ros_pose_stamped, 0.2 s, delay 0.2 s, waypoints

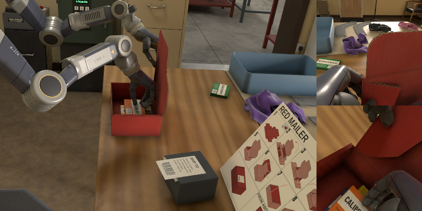R 580 2 59, -12 -2 -99, 97 22 -12, 11, tips 15 34 125, 21 60 126, 4 60 126, -12 60 122, -27 63 109. L 637 90 170, 1 -64 -77, -100 -2 0, 0, tips 16 -47 119, 21 -62 124, 5 -62 124, -12 -55 118, -28 -64 109. Base. Camera 447 -1111 675, 16 86 -49, 99 -13 9
right_pose: {position: {x: 0.5805, y: 0.0021, z: 0.0591}, orientation: {x: -0.622, y: -0.781, z: 0.046, w: 0.038}}
right_gripper: {position: 0.0112}
right_thumb: {thumb_x: 0.0148, thumb_y: 0.0339, thumb_z: 0.1246}
right_index: {index_x: 0.0209, index_y: 0.0597, index_z: 0.1258}
right_middle: {middle_x: 0.0041, middle_y: 0.0605, middle_z: 0.1259}
right_ring: {ring_x: -0.0124, ring_y: 0.0601, ring_z: 0.1218}
right_little: {little_x: -0.0275, little_y: 0.0625, little_z: 0.1094}
left_pose: {position: {x: 0.6365, y: 0.0902, z: 0.1699}, orientation: {x: 0.672, y: -0.658, z: 0.243, w: 0.238}}
left_gripper: {position: 0.0000}
left_thumb: {thumb_x: 0.0161, thumb_y: -0.0469, thumb_z: 0.1191}
left_index: {index_x: 0.0214, index_y: -0.0615, index_z: 0.1241}
left_middle: {middle_x: 0.0045, middle_y: -0.0624, middle_z: 0.1240}
left_ring: {ring_x: -0.0122, ring_y: -0.0550, ring_z: 0.1182}
left_little: {little_x: -0.0277, little_y: -0.0642, little_z: 0.1094}
base: {forward: 0.0000, left: 0.0000, turn_left: 0.000}

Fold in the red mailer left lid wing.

right_pose: {position: {x: 0.5771, y: 0.0012, z: 0.0479}, orientation: {x: -0.622, y: -0.780, z: 0.054, w: 0.041}}
right_gripper: {position: 0.0174}
right_thumb: {thumb_x: 0.0156, thumb_y: 0.0342, thumb_z: 0.1238}
right_index: {index_x: 0.0212, index_y: 0.0730, index_z: 0.1282}
right_middle: {middle_x: 0.0041, middle_y: 0.0598, middle_z: 0.1258}
right_ring: {ring_x: -0.0124, ring_y: 0.0606, ring_z: 0.1219}
left_pose: {position: {x: 0.6379, y: 0.0849, z: 0.1696}, orientation: {x: 0.670, y: -0.660, z: 0.240, w: 0.241}}
left_thumb: {thumb_x: 0.0161, thumb_y: -0.0624, thumb_z: 0.1129}
left_index: {index_x: 0.0197, index_y: -0.0423, index_z: 0.1167}
left_middle: {middle_x: 0.0046, middle_y: -0.0500, middle_z: 0.1196}
left_ring: {ring_x: -0.0122, ring_y: -0.0542, ring_z: 0.1203}
left_little: {little_x: -0.0278, little_y: -0.0592, little_z: 0.1094}
base: {forward: 0.0000, left: 0.0001, turn_left: 0.000}
